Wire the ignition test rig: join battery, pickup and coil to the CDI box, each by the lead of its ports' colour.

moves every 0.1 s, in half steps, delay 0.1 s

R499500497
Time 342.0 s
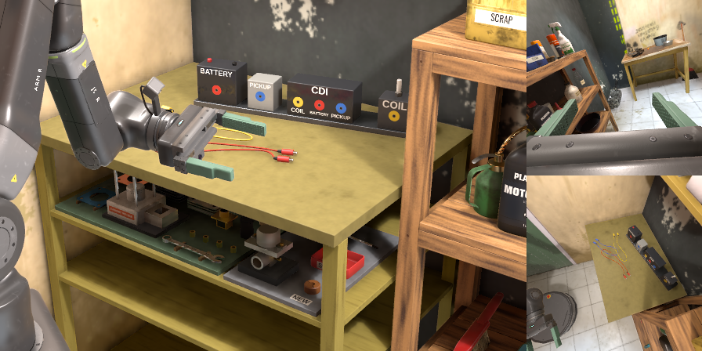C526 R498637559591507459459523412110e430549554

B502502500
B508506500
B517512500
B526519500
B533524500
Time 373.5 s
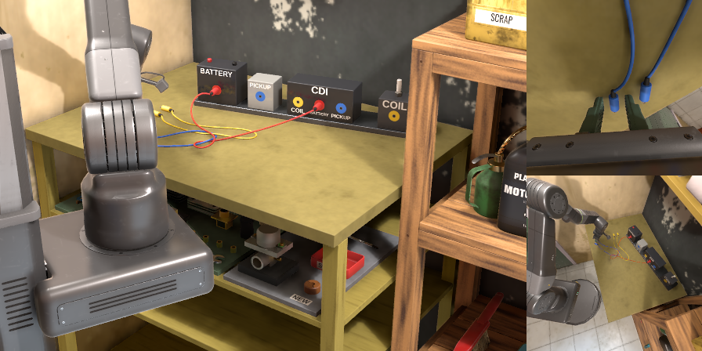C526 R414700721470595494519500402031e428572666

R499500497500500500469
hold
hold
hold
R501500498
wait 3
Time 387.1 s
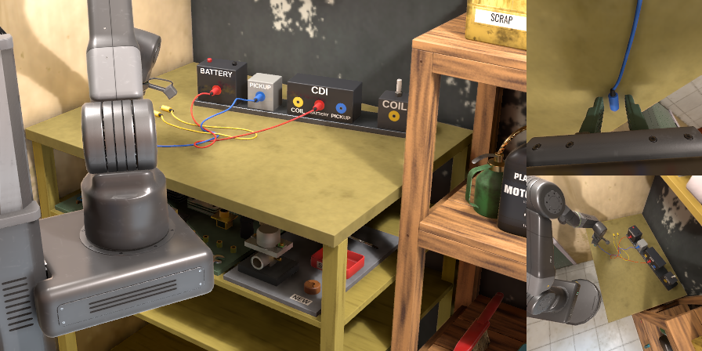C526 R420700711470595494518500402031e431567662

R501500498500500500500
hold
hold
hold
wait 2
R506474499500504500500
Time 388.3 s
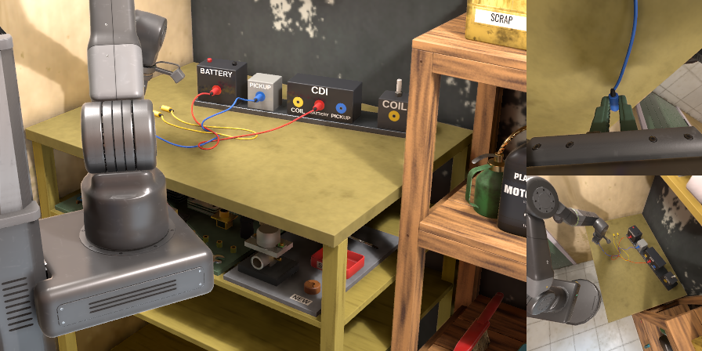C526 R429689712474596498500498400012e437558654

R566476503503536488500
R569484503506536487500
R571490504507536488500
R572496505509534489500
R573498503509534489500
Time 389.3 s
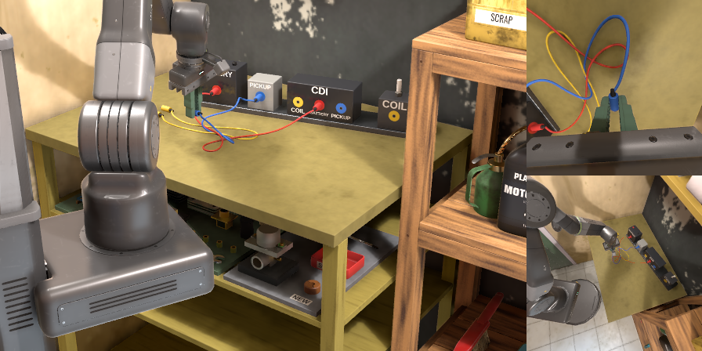C526 R468683714498598522437516424012e450553647

R577500501509536496500
R577498501509536501500
R578498503508536502500
R579498502505536503500
R578498499503538507500
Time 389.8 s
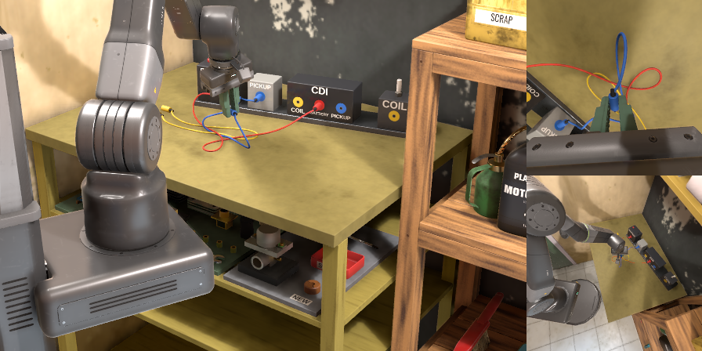C526 R490683715507596528415520452012e459555648

R578498499502538508500
R575500500500536507500
R575498500500536507500
R575498500500536507500
R577498498500536507500
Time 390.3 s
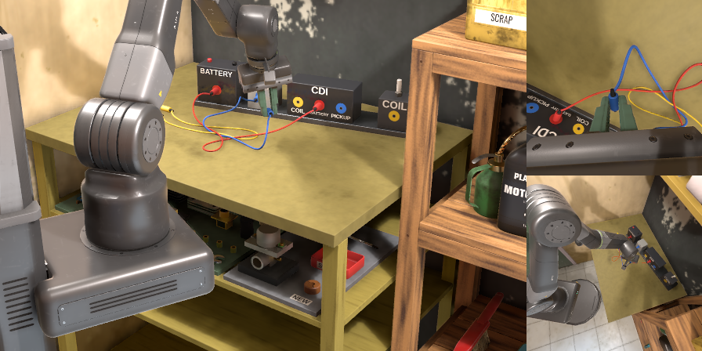C526 R512683715510596526402514485012e470559650

R577498498500536507500
R577498498503536507500
R577498501505536503500
R573500503505536503500
R565508517508532502500
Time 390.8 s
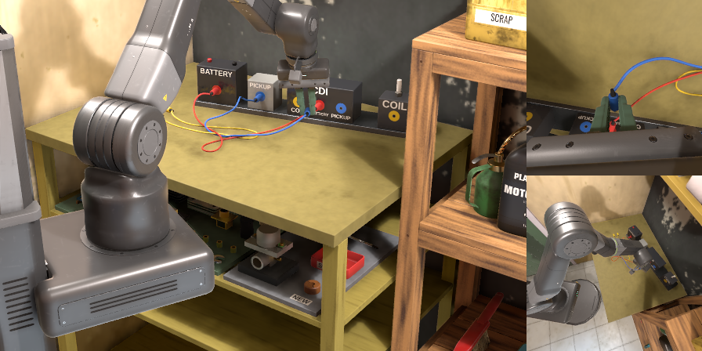C526 R533684716512596524402507520012e481565651

R553520528509528501500
R538526533506520499500
R522524533504512500500
R509512520503506499500
R502502504
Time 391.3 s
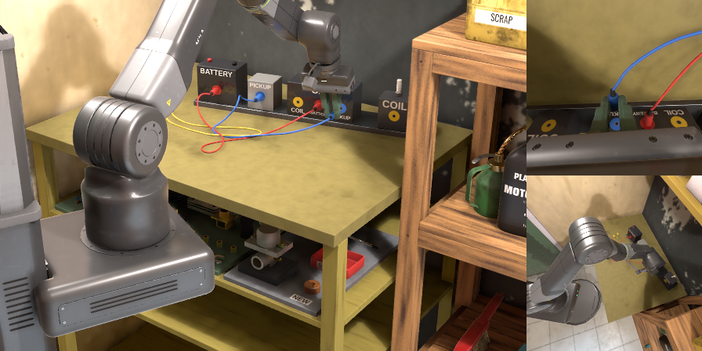C526 R545690724516595526408504540012e487574657

hold
hold
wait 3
R498496496
hold
hold
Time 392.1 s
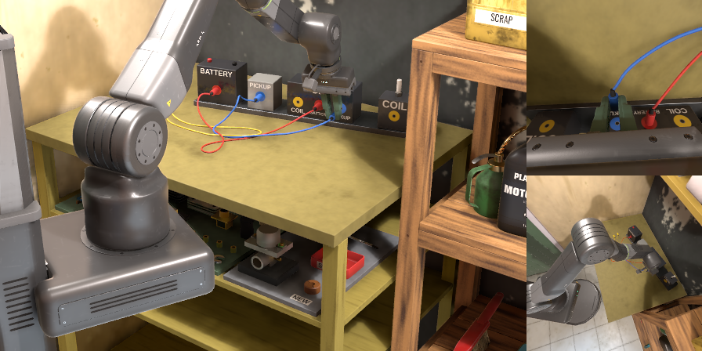C526 R545690724517595526409505540012e487573657

hold
R505498515
R512498531
R512500531
R510500522
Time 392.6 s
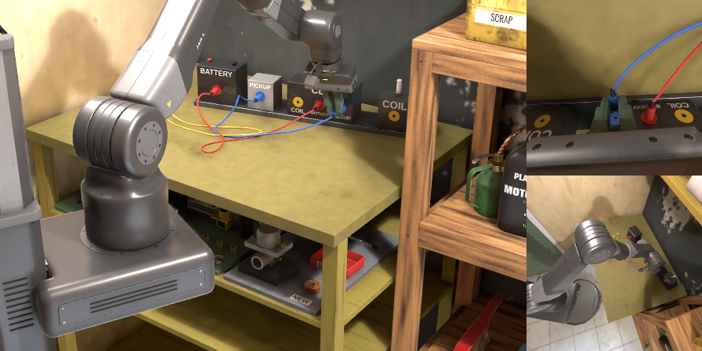C526 R547690729517595526409505540012e487577660

R508498517
R508498517
R508498517
R507498519
hold
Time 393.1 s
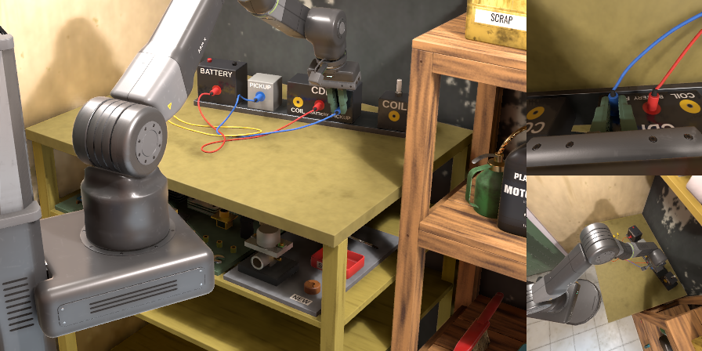C526 R549690734516595525409505540012e489581662

hold
R501498503
R499498497
R498496496
R498496496
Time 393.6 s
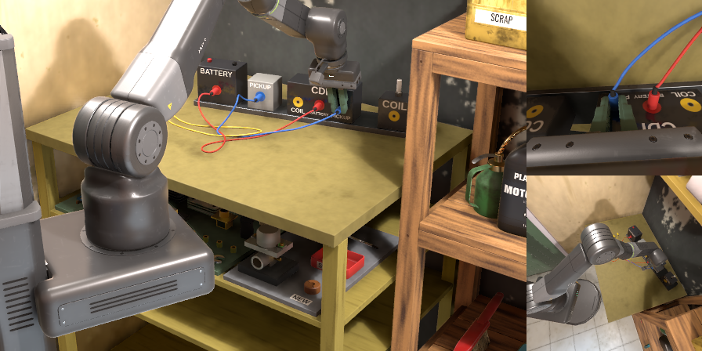C526 R549690734517595526409505540012e489580662

hold
hold
R498496499502500501516
R500496500
hold
hold
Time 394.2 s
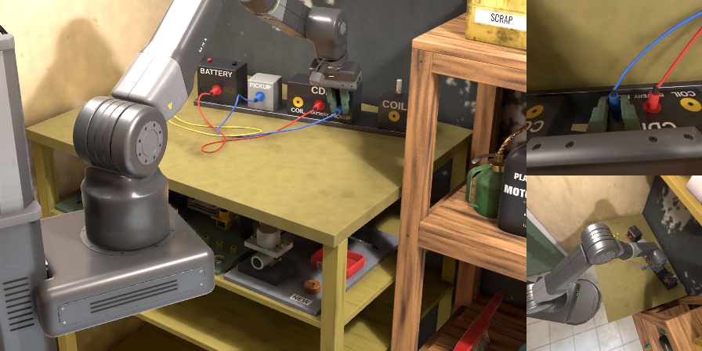C526 R549689734516595526408504540028e489580662

hold
hold
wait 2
R491478488501500498500
R477460481501496498503
R445460490498484499500
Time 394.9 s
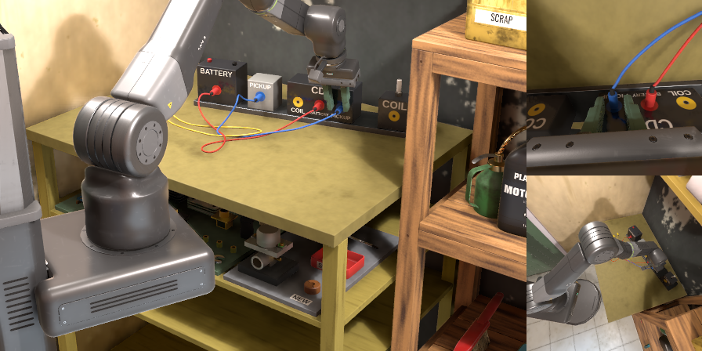C526 R547685732516595527408505539028e487576659

R416476507496472500500
R399490522495466497500
R398496529499464494500
R398500531501464494500
R398500531501464494500
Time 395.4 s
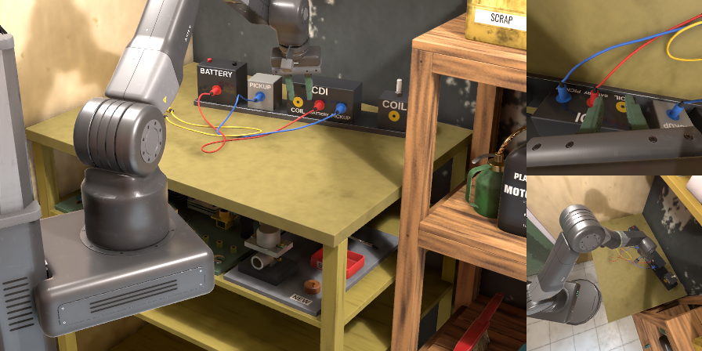C526 R521682738511595529401509508031e473570660

R397500530500464493500
R397500530499464494500
R398500529498462499500
R399500530496462502500
R401500528494464506500
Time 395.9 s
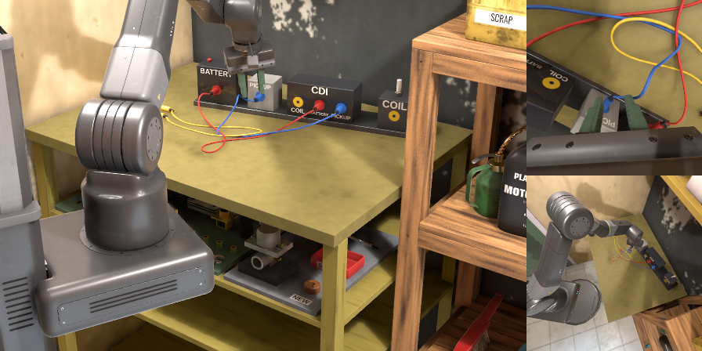C526 R492683748504595530405513473031e460569663

R402500526493466507500
R403500525494466510500
R403500525494464510500
R404500526495464511500
R404500526498464511500
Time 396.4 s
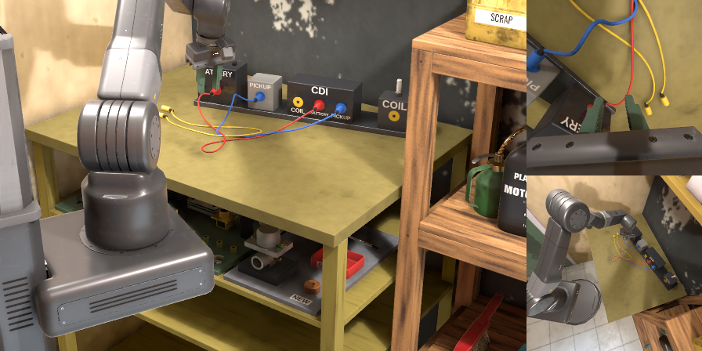C526 R465684756487597523419502442031e451574669

R404504526502464508500
R410510524503468507500
R438522521504476505500
R467532512503486502500
R488522504
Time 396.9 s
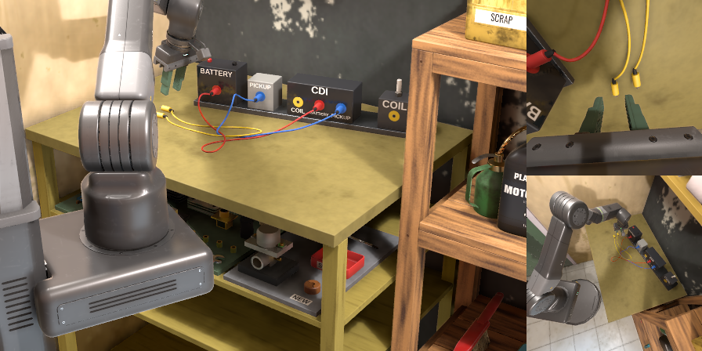C526 R445689762477595519437500423031e444581674

hold
hold
hold
hold
R498510499500498500500
R496524502
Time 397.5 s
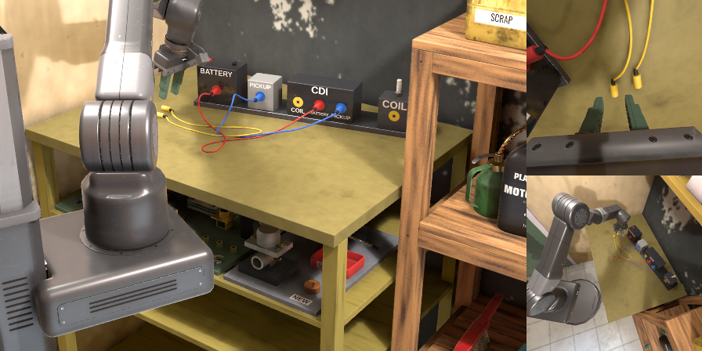C526 R445690762476595520437500423031e444582675

R495530504500498500500
R493530503
R493526503
R493522503
R494514501
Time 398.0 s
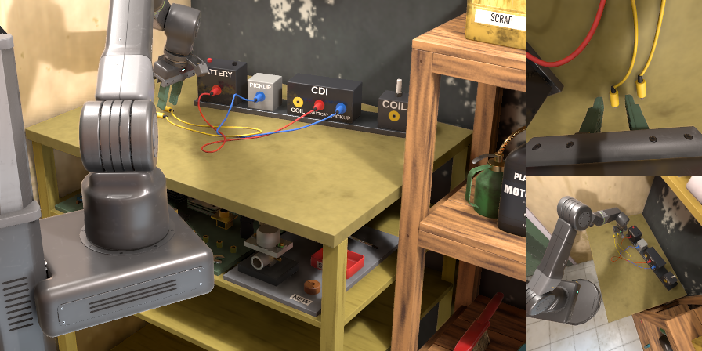C526 R443698764476595519438500422031e443588678

R498510499
hold
hold
R499498497500500500469
hold
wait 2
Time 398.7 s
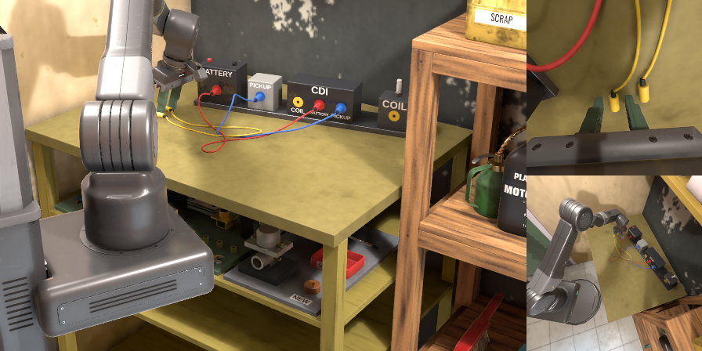C526 R443700764476595519438500422031e443589679

hold
hold
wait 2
R505474496500502500500
R514450492500508500500
R535440482499520497500
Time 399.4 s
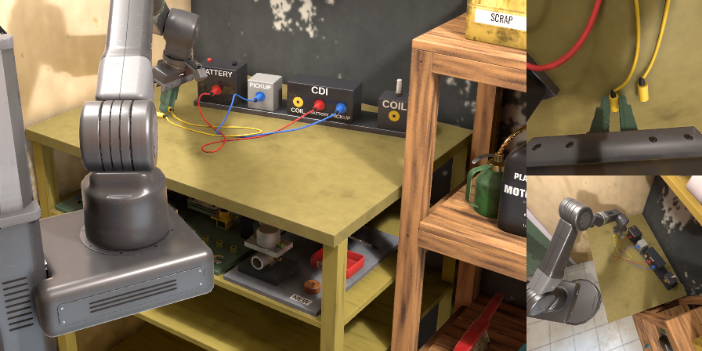C526 R444697764476595519437500423012e443585677

R555444473496530495500
R563452466497534493500
R568464467501536491500
R569476468506536490500
R570486466506536490500
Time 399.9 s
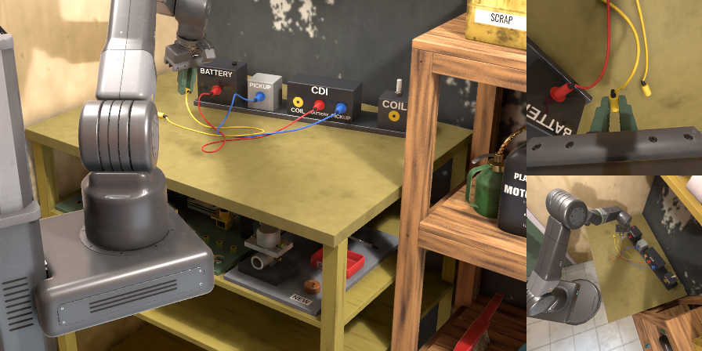C526 R460684756488596525417504445012e448572668

R575492462507538493500
R578496461507536493500
R579498459505536496500
R579500459504538500500
R580498458502538504500
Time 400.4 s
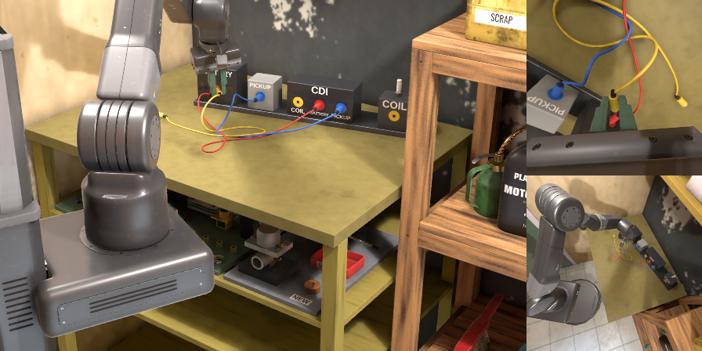C526 R481683746504595531403511478012e455566661

R579498455499536506500
R579498455498536508500
R578498457498536508500
R578498457499536506500
R576502460499536506500
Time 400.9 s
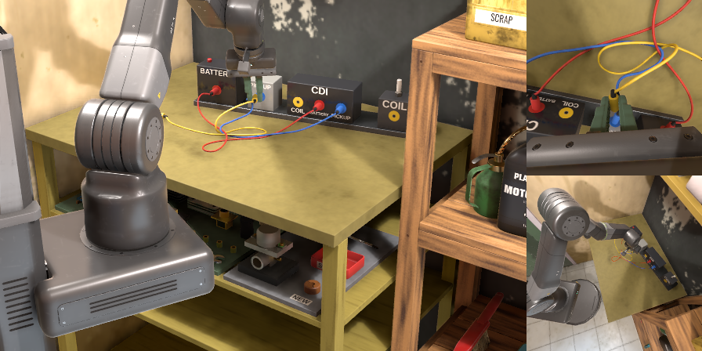C526 R504683734508596528401504513012e466564657

R569510479502534504500
R558520501504528500500
R540524520503520499500
R525524527503512499500
R512514519503506499500
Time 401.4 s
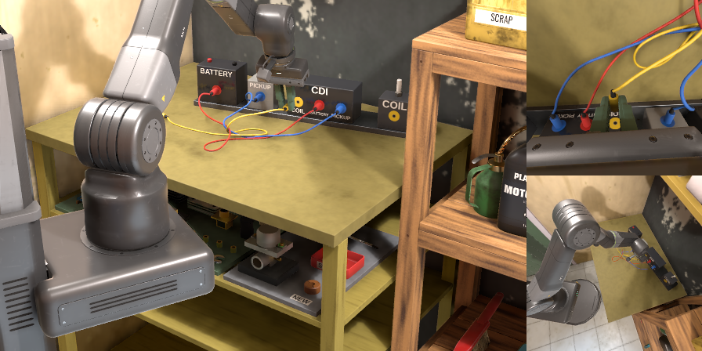C526 R519688733513595527408501539012e473571661

hold
hold
hold
R505500515
R510500530
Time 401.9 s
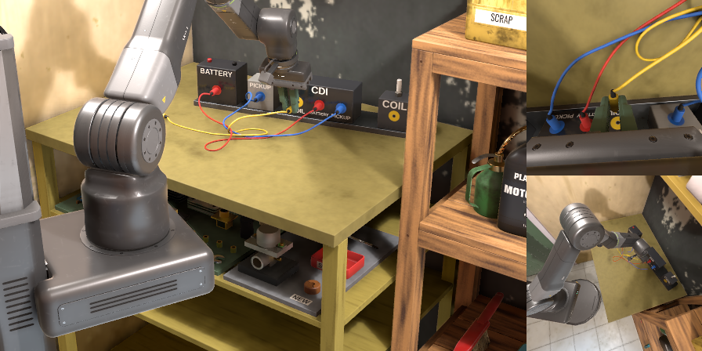C526 R520690735513595528408501540012e474572662

R510500530
R509496524
R507496519
R507498516
R507498516
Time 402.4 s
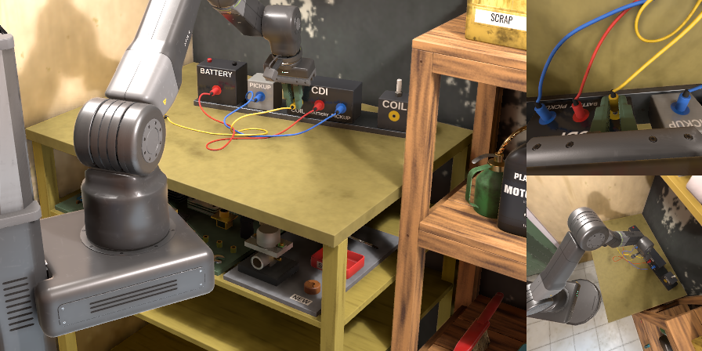C526 R523690743513595528408501540012e475577666

R508498517
R506500513
hold
hold
R501498503
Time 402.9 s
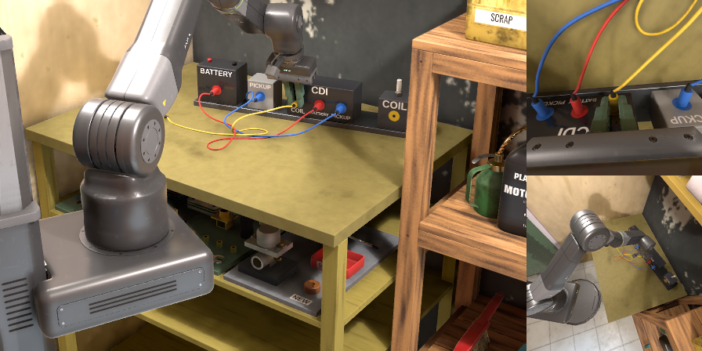C526 R524690744513595527408501540012e476579667

R499498497
R499498494
hold
hold
hold
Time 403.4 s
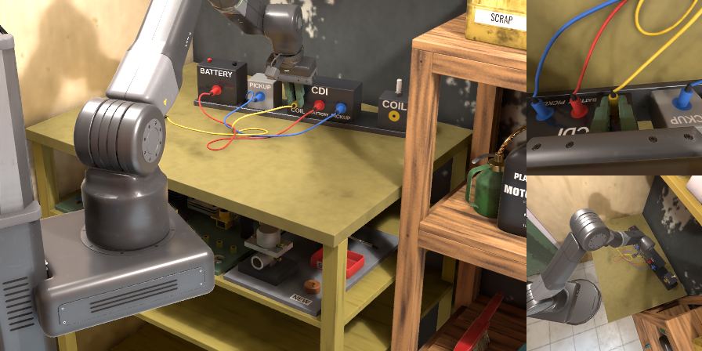C526 R524690744513595528408501540012e475577666

hold
R499498494
hold
hold
R498498496498500499516
R499498497
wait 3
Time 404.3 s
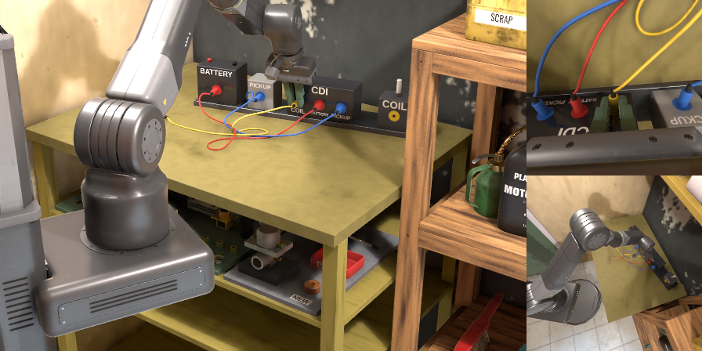C526 R524690744514595528408502540028e475577666

hold
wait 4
R500496500
hold
hold
hold
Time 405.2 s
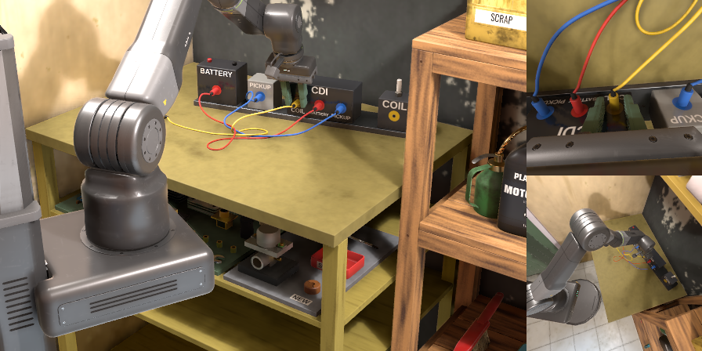C526 R524690744514595528408502540028e475578666

R491478485
R480458476500496500503
R458460481497482501500
R437478492496470500500
R428490503498466496500
